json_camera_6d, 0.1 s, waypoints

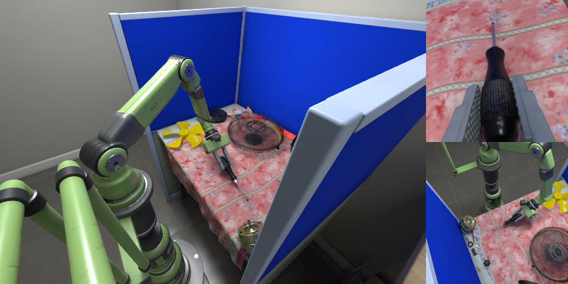R 61 110 774, 43 90 -7, -83 36 -42, 31. Camera 646, 0 -76 -65
{"arm": {"position": [0.061, 0.110, 0.774], "rotation": [0.351, -0.240, -0.905, -0.832, 0.363, -0.419], "gripper": 0.031}}

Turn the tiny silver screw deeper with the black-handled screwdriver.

{"arm": {"position": [0.055, 0.133, 0.805], "rotation": [0.354, -0.230, -0.907, -0.835, 0.359, -0.417], "gripper": 0.000}}
